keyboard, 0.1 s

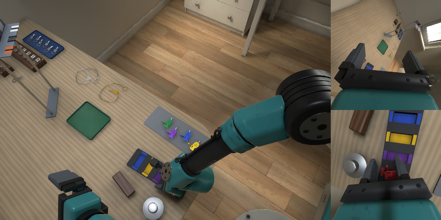R -54 837 188, -59 79 14, 24 1 97, 42. L -229 463 66, -76 44 49, 13 -63 77, 94. Camera 878, -4 87 50, 100 5 0

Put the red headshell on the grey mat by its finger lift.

R> a1 f1 x29
